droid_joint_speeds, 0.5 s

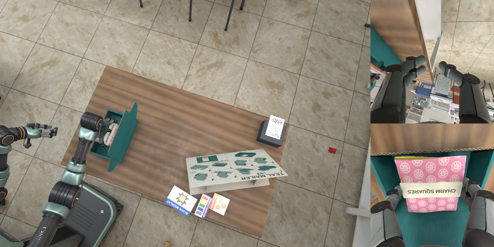R joints 52 -16 50 -10 -103 -1, 643 -85 103, 0 0 -100, 98 20 0, 114, tips 0 -68 146, 12 64 147, -12 63 147. L joints 5 -3 121 7 -97 -83, 514 186 101, 47 -18 -86, -3 98 -21, 25, tips 0 22 145, 12 -21 146, -12 -20 146. Torso joints 710. Base. Camera 616 -557 1327, 21 13 -97, 50 -87 -1

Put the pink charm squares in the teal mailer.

[-0.02, 0.08, -0.30, 0.05, 0.33, 0.00, 0.21, 0.000, 0.000, 0.000, 0.000, 0.000, 0.000, 0.000, 0.000, 0.000, 0.00, 0.00, 0.00, 0.00, 0.00, 0.00, 0.80, 0.000, 0.000, 0.000, 0.000, 0.000, 0.000, 0.000, 0.000, 0.000, 0.000, 0.000, 0.000, 0.000]
